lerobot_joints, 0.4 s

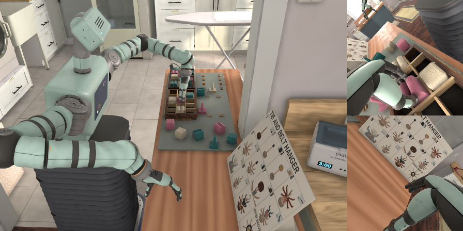R joints 81 123 -81 130 -111 46 -154, 416 -418 144, 0 0 -100, 100 0 0, 81, tips 13 -10 103, 18 89 104, 3 90 105. L joints 51 84 -45 106 141 -81 -38, 433 296 65, -7 7 -100, -3 100 7, 30, tips 13 -18 104, 18 -59 105, 4 -61 105. Torso joints 196. Base. Camera 516 -1000 849, -8 82 -57, 100 8 -3
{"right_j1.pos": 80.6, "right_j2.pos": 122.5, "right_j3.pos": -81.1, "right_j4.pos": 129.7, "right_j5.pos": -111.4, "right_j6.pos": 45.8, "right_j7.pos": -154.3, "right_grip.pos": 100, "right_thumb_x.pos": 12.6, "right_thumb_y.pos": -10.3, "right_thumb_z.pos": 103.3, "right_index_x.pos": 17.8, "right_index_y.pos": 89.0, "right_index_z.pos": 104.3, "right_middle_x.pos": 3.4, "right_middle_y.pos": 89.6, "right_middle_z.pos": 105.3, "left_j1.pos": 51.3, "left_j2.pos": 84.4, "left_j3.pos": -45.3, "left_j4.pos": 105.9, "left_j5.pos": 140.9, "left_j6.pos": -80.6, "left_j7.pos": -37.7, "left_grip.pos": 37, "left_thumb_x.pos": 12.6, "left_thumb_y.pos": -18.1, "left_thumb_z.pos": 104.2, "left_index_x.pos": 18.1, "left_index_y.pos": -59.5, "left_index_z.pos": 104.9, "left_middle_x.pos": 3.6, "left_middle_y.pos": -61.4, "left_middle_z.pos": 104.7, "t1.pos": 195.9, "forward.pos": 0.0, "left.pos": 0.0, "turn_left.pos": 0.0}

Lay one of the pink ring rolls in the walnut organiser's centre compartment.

{"right_j1.pos": 80.6, "right_j2.pos": 122.5, "right_j3.pos": -81.1, "right_j4.pos": 129.7, "right_j5.pos": -111.5, "right_j6.pos": 45.8, "right_j7.pos": -154.3, "right_grip.pos": 100, "right_thumb_x.pos": 12.6, "right_thumb_y.pos": -10.3, "right_thumb_z.pos": 103.3, "right_index_x.pos": 17.8, "right_index_y.pos": 89.0, "right_index_z.pos": 104.3, "right_middle_x.pos": 3.4, "right_middle_y.pos": 89.6, "right_middle_z.pos": 105.3, "left_j1.pos": 44.7, "left_j2.pos": 86.2, "left_j3.pos": -41.9, "left_j4.pos": 107.2, "left_j5.pos": 140.5, "left_j6.pos": -73.4, "left_j7.pos": -46.3, "left_grip.pos": 33, "left_thumb_x.pos": 12.6, "left_thumb_y.pos": -19.1, "left_thumb_z.pos": 104.1, "left_index_x.pos": 17.1, "left_index_y.pos": -59.5, "left_index_z.pos": 104.9, "left_middle_x.pos": 3.6, "left_middle_y.pos": -62.4, "left_middle_z.pos": 104.7, "t1.pos": 195.9, "forward.pos": 0.1, "left.pos": 0.1, "turn_left.pos": 0.0}
